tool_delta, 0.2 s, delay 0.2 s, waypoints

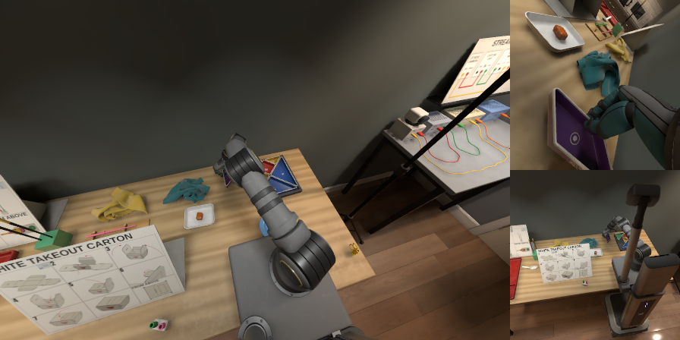R -165 708 515, 6 100 2, -96 6 -26, 0, tips 13 31 104, 18 41 105, 4 42 105. Base. Camera 748, 0 79 61, 100 0 0

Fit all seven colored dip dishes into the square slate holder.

R500496429500501499500t504530484i497479489m500489494 B500500500
